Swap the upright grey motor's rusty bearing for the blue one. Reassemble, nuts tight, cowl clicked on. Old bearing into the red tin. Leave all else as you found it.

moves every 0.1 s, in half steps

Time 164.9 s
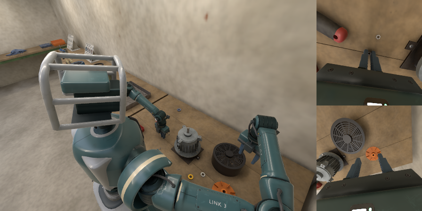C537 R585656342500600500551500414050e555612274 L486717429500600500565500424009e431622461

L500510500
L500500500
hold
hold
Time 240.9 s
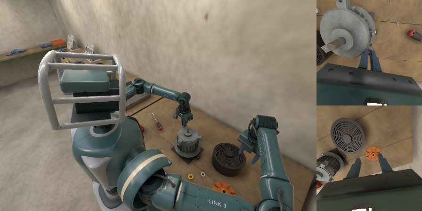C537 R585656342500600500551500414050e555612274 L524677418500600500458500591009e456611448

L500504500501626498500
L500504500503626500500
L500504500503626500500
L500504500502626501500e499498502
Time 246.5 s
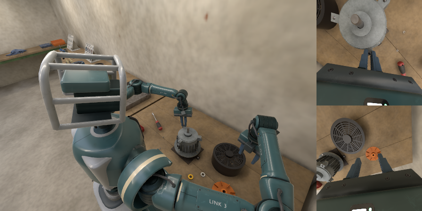C537 R585656342500600500551500414050e555612274 L524677418503598481405509530010e451614452

L500500500507618477500
L500500500505618475500
L500500500505618475500
L500500500505618475500
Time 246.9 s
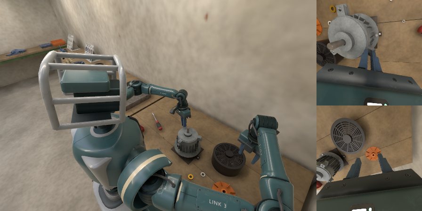C537 R585656342500600500551500414050e555612274 L524677418504598481462519591010e451616452

L500500500507618477500
L500500500507618477500
L500502500505618475500
L500502500504616477500
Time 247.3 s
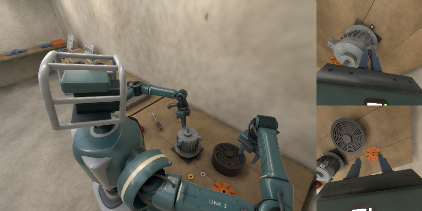C537 R585656342500600500551500414050e555612274 L524677418504598481546515588010e451617452

L500502500505616478500e501502498
L500502500507618477500
L500502500505618475500
L500502500505618475500
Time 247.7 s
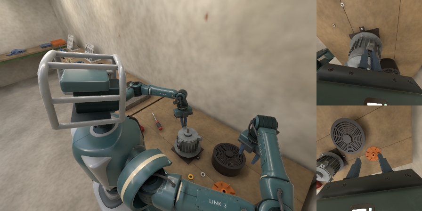C537 R585656342500600500551500414050e555611274 L524677418504598480597501524010e450618452

L500502500507618477500
L500500500507618477500
L500500500507618477500
L500500500505618475500
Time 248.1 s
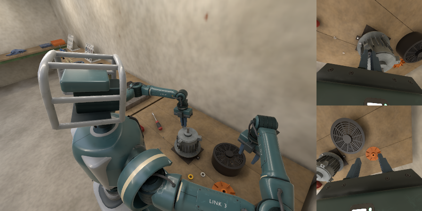C537 R585656342500600500551500414050e555611274 L524677418504598480581486444010e451619452

L500500500505618475500
L500500500507616477500
L500500500505610478500
L500500500504572485500
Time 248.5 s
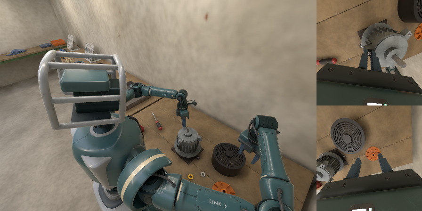C537 R585656342500600500551500414050e555611274 L524677418503598480503480402010e451620452

hold
hold
hold
L500498500496466507510e499492502
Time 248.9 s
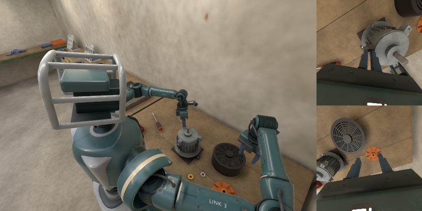C537 R585656342500600500551500414050e555611274 L524677418504598481500481402011e451620452

L500496500496428515500
L500496500495400519500
L498500499493386523500
L500500500493380523500
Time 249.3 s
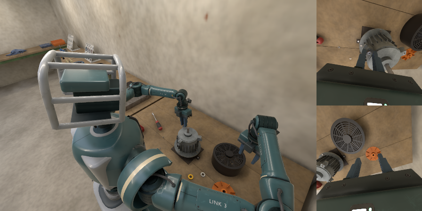C537 R585656342500600500551500414050e555611274 L524677418504598480568483429020e450619452

L500500500495378525500
L500500500495378525500
L500500500492378525500
L500500500493378523500
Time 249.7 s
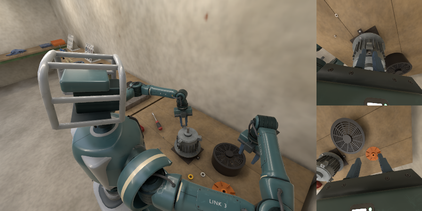C537 R585656342500600500551500414050e555611274 L524677418504598480600498508020e450618452

L500500500493378523500e499492502
L500500500493378523500
L500500500492376525500
L500502500494376526500
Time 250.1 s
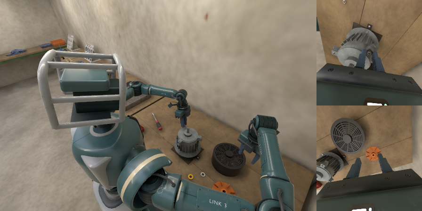C537 R585656342500600500551500414050e555611274 L524677418504598480557514581020e450617452

L500500500494378526500
L500500500495378525500e503486500
L500500500495378525500
L500498500495378525500
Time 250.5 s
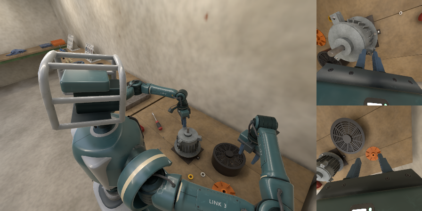C537 R585656342500600500551500414050e555612274 L524677418503598481471519594020e451615452

L500500500493378523500
L500500500493378523500
L500500500493378523500
L500500500494378526500
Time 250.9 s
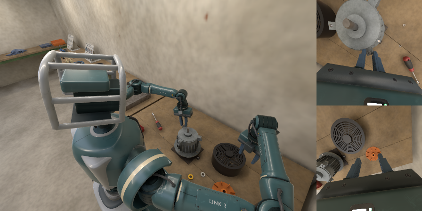C537 R585656342500600500551500414050e555611274 L524677418504598481412513546020e451614452

L500502500494378526500
L500502500494378526500
L500502500495386522500
L500502500496426515500
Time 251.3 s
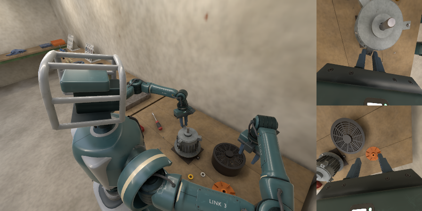C537 R585656342500600500551500414050e555611274 L524677418503598481407496463020e451613452

L500500500
hold
L500500500500500500500
hold
L500500500
L500500500501506498489
L500500500504534493500
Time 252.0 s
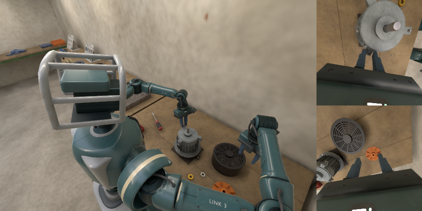C537 R585656342500600500551500414050e555611274 L524677418503598480412493453020e451613452

L500500500504568485500
L500500500505598481500
L498500499505614478500
L498500499507620477500
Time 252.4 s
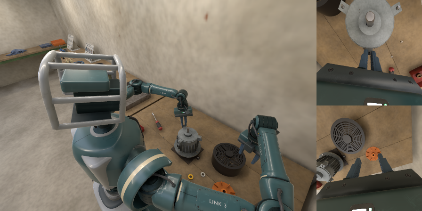C537 R585656342500600500551500414050e555611274 L524677418503598481401506514010e451614452

L498500499505622475497
L500500500505622475507e496502502
L500500500505622475500
L500500500505622475500
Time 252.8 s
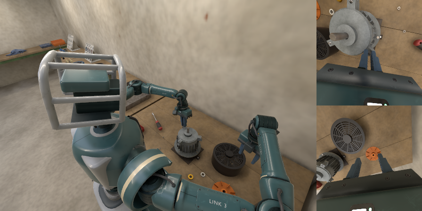C537 R585656342500600500551500414050e555611274 L524677418504598481440517578010e451615452

L500500500505622475500
L500500500506622474500
L500502500506622474500
L500502500508622475500
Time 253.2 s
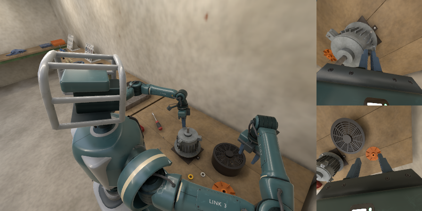C537 R585656342500600500551500414050e555611274 L524677418504598481525518595010e450617452

L500502500507622477500
L500502500507622477500
L500502500505622475500
L500500500505624475500
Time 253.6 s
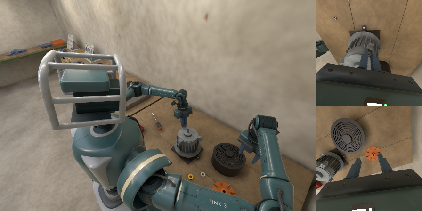C537 R585656342500600500551500414050e555611274 L524677418504598480595502532010e450618452

L500500500505624475500e500498500
L500500500508622475500
L500500500506622474500
L500500500505622475500
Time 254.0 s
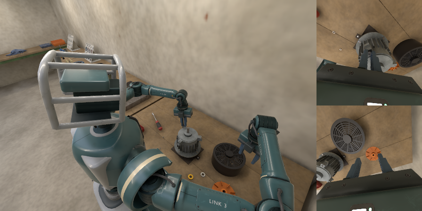C537 R585656342500600500551500414050e555611274 L524677418504598480584486447010e450619452

L500500500507622477500
L500500500508622475500
L500500500507614477500
L500500500503574484500
